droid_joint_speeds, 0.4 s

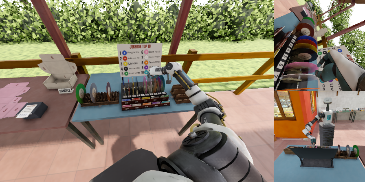R joints 20 59 89 86 -56 -61, 553 -485 216, 49 -9 -86, 62 74 28, 3, tips 15 34 124, 16 60 125, 7 44 74, -10 40 66, -22 40 59. Torso joints 355. Base. Head -32 43. Camera 77 -50 680, 60 -38 -70, -52 -85 1

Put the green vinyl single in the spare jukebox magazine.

[0.38, -0.83, 0.17, -1.03, -0.50, 0.34, 0.97, 0.000, 0.000, 0.000, 0.000, 0.000, 0.000, 0.000, 0.000, 0.000, 0.000, 0.000, 0.000, 0.002, -0.003, 0.002, 0.000, 0.000, 0.000, 0.000, 0.00, 0.00]
